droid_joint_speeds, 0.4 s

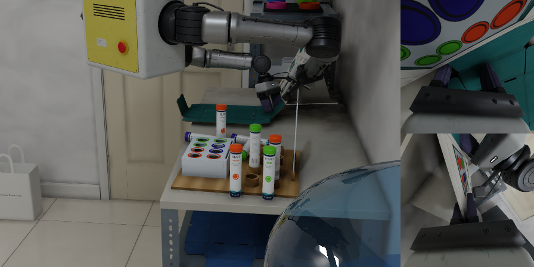R joints 86 52 -118 96 -113 -10 47, 611 -209 1012, 61 71 -37, -52 70 49, 4. L joints 59 -4 -71 51 68 -68 -38, 589 -115 887, 0 -36 -93, -100 -7 3, 59. Torso joints 421. Base. Camera -1097 -1389 1528, 67 66 -34, 70 -71 0

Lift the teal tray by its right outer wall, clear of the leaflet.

[0.00, 0.00, 0.00, 0.00, 0.00, 0.00, 0.00, 1.00, 0.00, 0.00, 0.00, 0.00, 0.00, 0.00, 0.00, 0.36, 0.000, 0.000, 0.000, 0.000]
